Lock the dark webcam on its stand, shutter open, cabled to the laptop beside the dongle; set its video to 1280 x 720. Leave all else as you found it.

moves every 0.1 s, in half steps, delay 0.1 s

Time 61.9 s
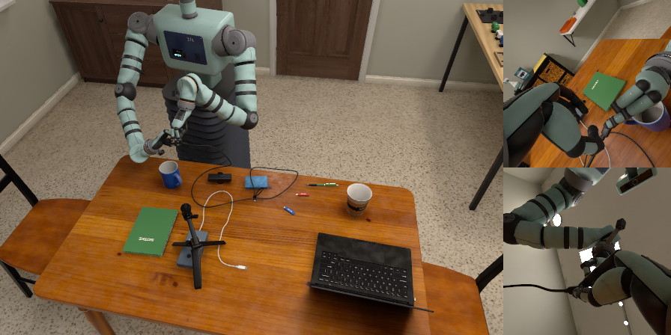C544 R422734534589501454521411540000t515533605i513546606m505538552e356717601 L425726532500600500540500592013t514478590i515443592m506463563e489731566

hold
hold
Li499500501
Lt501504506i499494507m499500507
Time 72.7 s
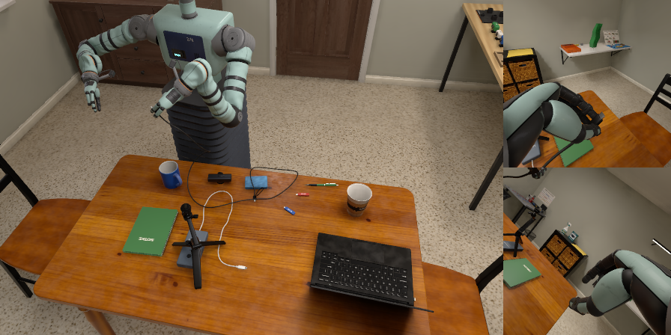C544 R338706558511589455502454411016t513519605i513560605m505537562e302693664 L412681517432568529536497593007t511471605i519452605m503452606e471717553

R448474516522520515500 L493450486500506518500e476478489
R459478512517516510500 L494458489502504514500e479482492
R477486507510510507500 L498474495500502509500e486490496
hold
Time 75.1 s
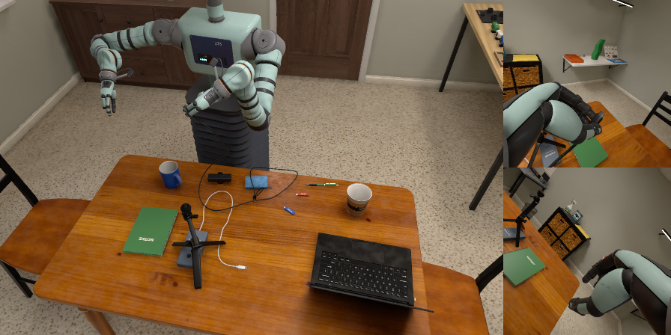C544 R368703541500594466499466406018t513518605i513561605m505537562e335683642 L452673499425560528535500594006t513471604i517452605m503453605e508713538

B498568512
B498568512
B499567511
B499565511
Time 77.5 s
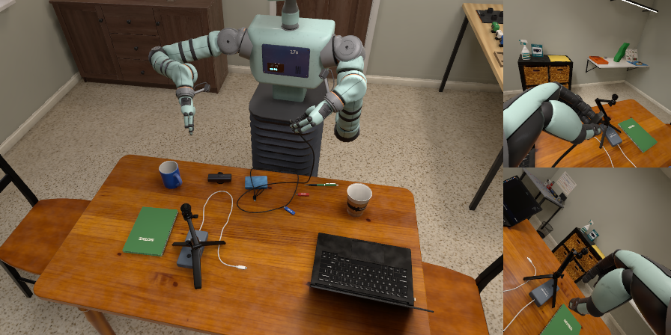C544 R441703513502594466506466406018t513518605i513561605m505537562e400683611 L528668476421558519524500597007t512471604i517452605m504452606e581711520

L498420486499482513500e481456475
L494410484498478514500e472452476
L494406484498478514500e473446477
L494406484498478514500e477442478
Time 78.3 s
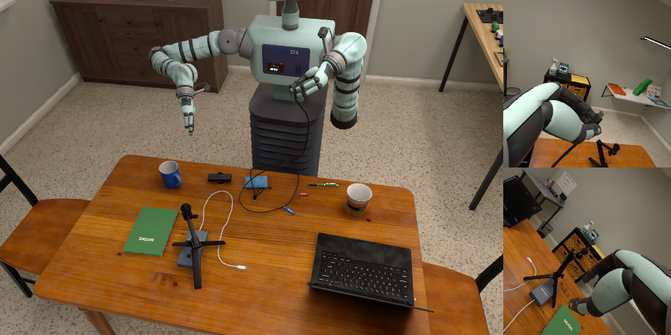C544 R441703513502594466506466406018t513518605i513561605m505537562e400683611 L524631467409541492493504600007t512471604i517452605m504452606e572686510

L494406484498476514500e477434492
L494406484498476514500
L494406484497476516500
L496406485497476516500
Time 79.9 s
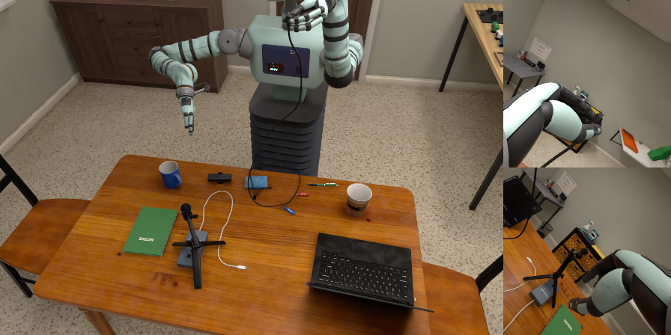C544 R441703513502594466506466406018t513518605i513561605m505537562e400683611 L520585456411517457456500590007t512471604i517452605m503452606e564649511

hold
hold
hold
hold
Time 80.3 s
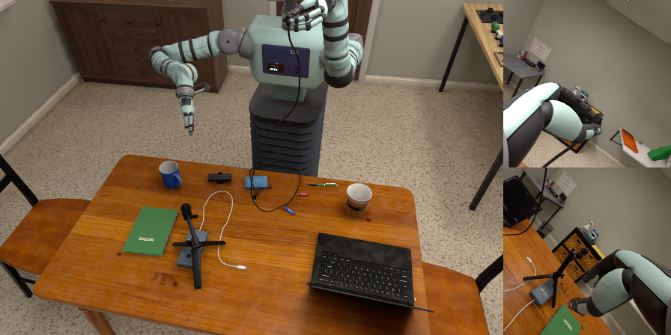C544 R441703513502594466506466406018t513518605i513561605m505537562e400683611 L520585456411517457456500590007t512471604i517452605m503452606e564649511

B500501500
B501508501
B502519503
B503530505
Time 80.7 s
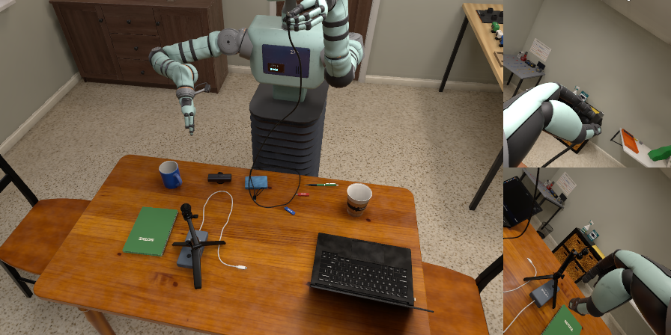C544 R445703511503594466507466406018t513518605i513561605m505537562e403683609 L524585455412518456456500590007t512471604i517452605m503452606e568650510

B503540506
B504549507
B505556508
B505561509
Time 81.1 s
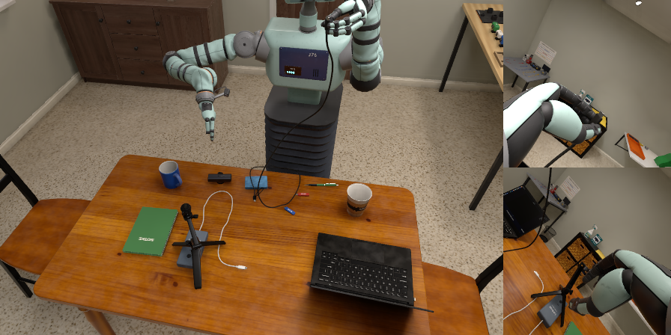C544 R467703501503594466509466406018t513518605i513561605m505537562e423684598 L548585447413517455454500589007t512471604i517452605m503452606e590650503

B505564510
B506564510
B506563510
B505560509
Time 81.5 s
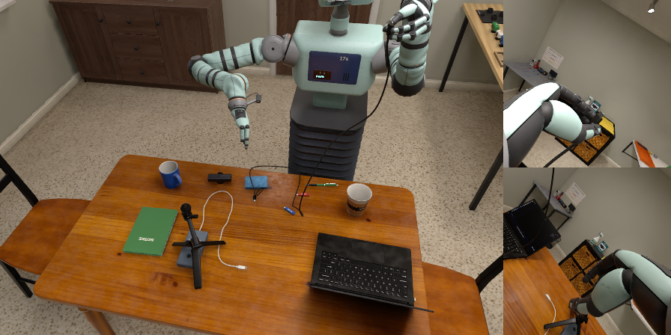C544 R497703489504594466512466407018t513518605i513561605m505537562e449683585 L579585438414517452451500587007t512471604i517452605m503452606e619649495

B504554508
B504545507
B503536506
B502526504
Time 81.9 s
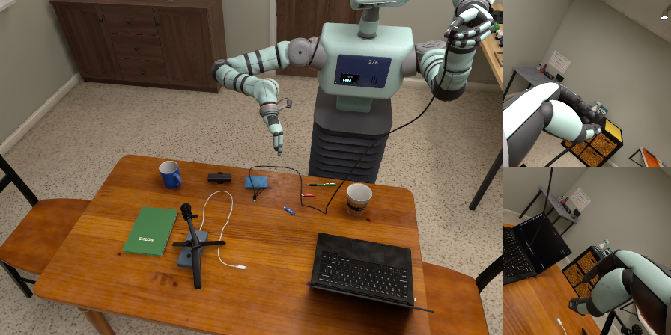C544 R520703481504594467514466407018t513518605i513561605m505537562e469683576 L604586431415517450450499586007t512471604i517452605m503452606e641649489

B501515502
hold
hold
hold
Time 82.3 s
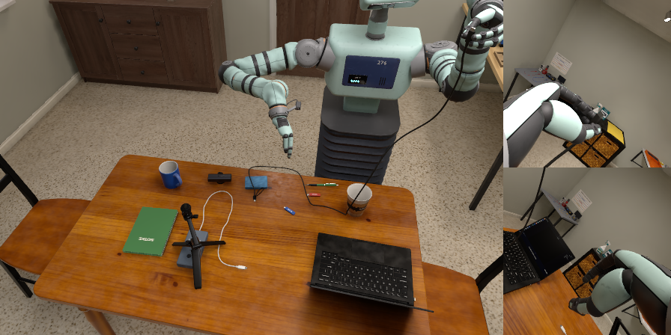C544 R523703480505594467514466407018t513518605i513561605m505537562e473683575 L606585430415517450449500586007t512471604i517452605m503452606e645649489

hold
hold
hold
hold
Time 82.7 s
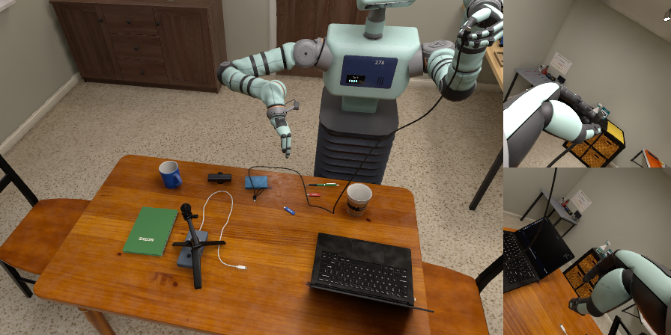C544 R523703480505594467514466407018t513518605i513561605m505537562e473683575 L606585430415517450449500586007t512471604i517452605m503452606e645649489

hold
hold
hold
Li500509497
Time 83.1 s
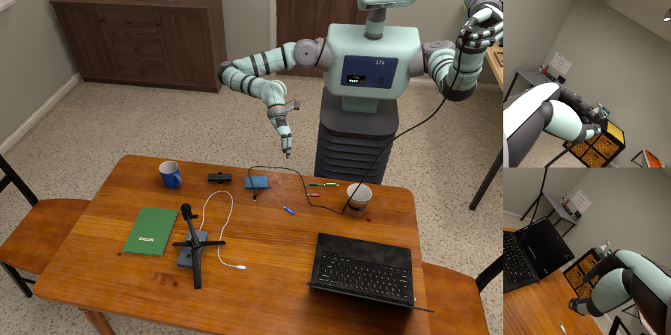C544 R522703480505594466514466407018t513518605i513561605m505537562e473683575 L606585430415517450449500586007t512471604i517452605m503452606e645649489

hold
hold
L505498503
hold
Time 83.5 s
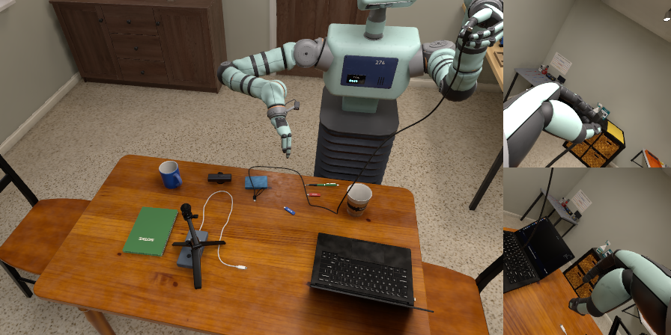C544 R522703480505594466514466407018t513518605i513561605m505537562e473683575 L606586430415517450449500586007t513471604i517451605m503452606e645650489

hold
Li500511496m501509496
hold
hold
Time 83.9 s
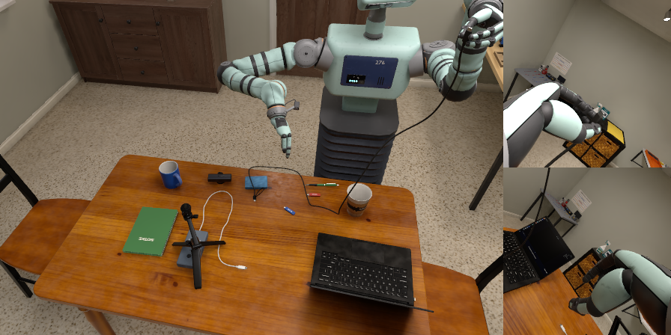C544 R522703480505594466514466407018t513518605i513561605m505537562e473683575 L606586430415517450449500586007t513471604i518451605m503452606e645650489

hold
hold
hold
hold
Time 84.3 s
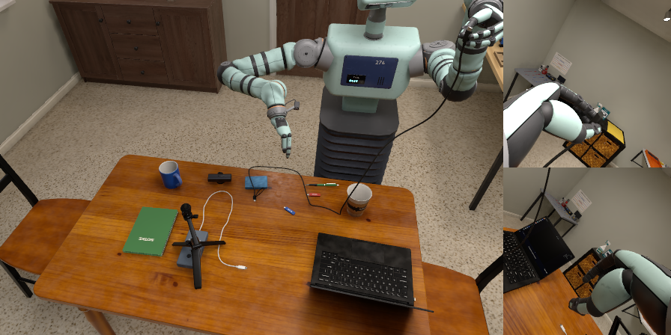C544 R522703480505594466514466407018t513518605i513561605m505537562e473683575 L606586430415517450449500586007t513471604i518451605m503452606e645650489

hold
hold
hold
hold
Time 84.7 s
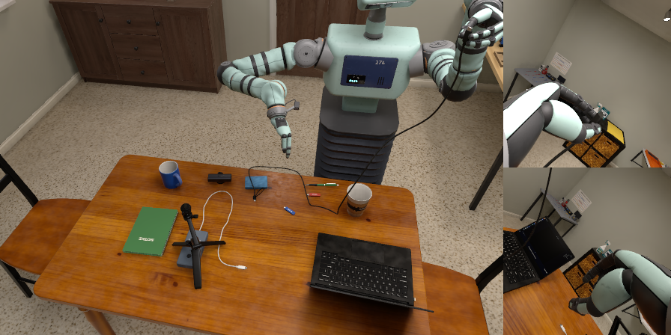C544 R522703480505594466514466407018t513518605i513561605m505537562e473683575 L606586430415517450449500586007t513471604i518451605m503452606e645650489

hold
hold
hold
R504500502 L504500502
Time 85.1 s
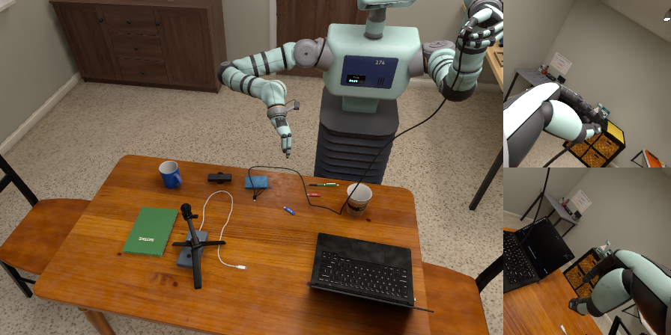C544 R522703480505594466514466407018t513518605i513561605m505537562e473683575 L606586430415517450449500586007t513471604i518451605m503452606e645650489

R504508502e499506497 L504508500e499512497
R502520501e495510496 L503522499e498524495
R502532501e494522495 L503534499e498538490
R503542499e494532493 L503542499e495546487
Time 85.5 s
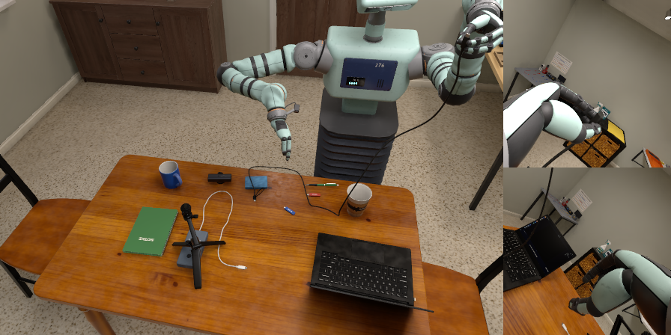C544 R522708480505594467514466407018t513518605i513561605m505537562e472686575 L606591430415517450449500586007t513471604i518451605m503452606e645655487

R503548499e494536495 L503550499502500501500e493554486
R502556501502500501500e495540496 L503558499e492562483
R503548504e495536496 L504548502e493556486
R503536504e495530496 L503536504e495542487
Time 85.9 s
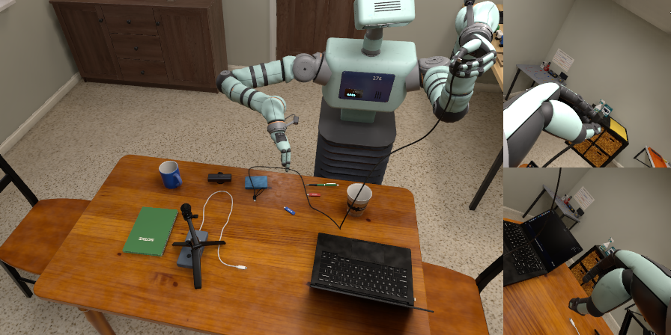C544 R522721480505594467514467407018t513518605i513561605m505537562e471694574 L606603428415518450449499586007t513471604i518451605m503452606e643668484

R503534504e495530496 L505534504e495540487
R504534502e496530494 L505534503e493540486
R502532501e496528494 L504534502e493538488
R502528501e495524496 L502530501e493534488
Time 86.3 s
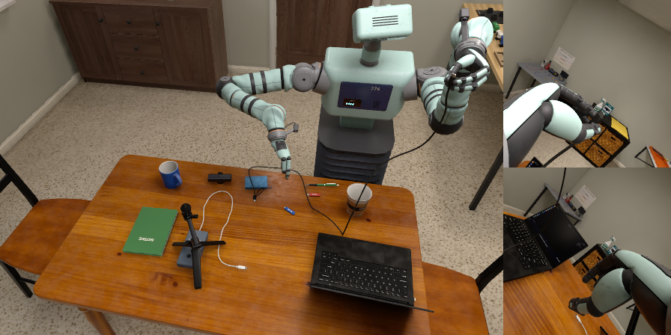C544 R522729480505594467514467407018t513518605i513561605m505537562e470700573 L606612429415518450449499586007t513471604i518451605m503452606e642677481

R502532501501500498500e495524496 L503530504e493536486
R501536503e495526496 L503536504e492542485
R503536504e495524496 L503536504e492542485
R504534502e496522494 L503534504e492540485
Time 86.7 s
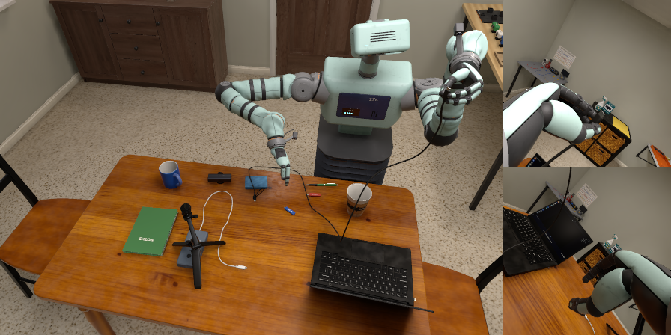C544 R522738480505595468514467406018t513518605i513561605m505537562e469704573 L605621428415518450449499586007t513471604i518451605m503452606e640686478

R501532503e496520494 L505532504e492540485
R501532503e497516496 L506534505e490540484
R503532504497500501500e499508497 L506532507e489538486
R503524504e503496499 L503522508e490530489
